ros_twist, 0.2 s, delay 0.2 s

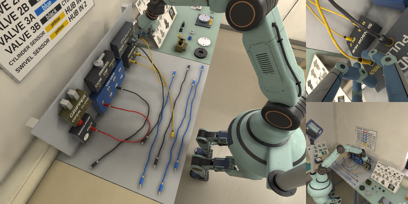R 621 -239 199, 42 0 -91, 91 0 42, 28, tips 0 28 102, 17 9 147, -17 9 147. Base. Camera 312 435 787, 17 -49 -86, -94 -34 1

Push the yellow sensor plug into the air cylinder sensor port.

twist: {linear: {x: 0.000, y: 0.000, z: 0.000}, angular: {x: 0.00, y: 0.00, z: 0.00}}
gripper: {position: 0.014}
thumb: {thumb_x: 0.000, thumb_y: 0.000, thumb_z: 0.000}
index: {index_x: -0.049, index_y: -0.030, index_z: -0.005}
middle: {middle_x: 0.049, middle_y: -0.030, middle_z: -0.005}
cmd_vel: {linear: {x: 0.000, y: 0.000}, angular: {z: 0.00}}
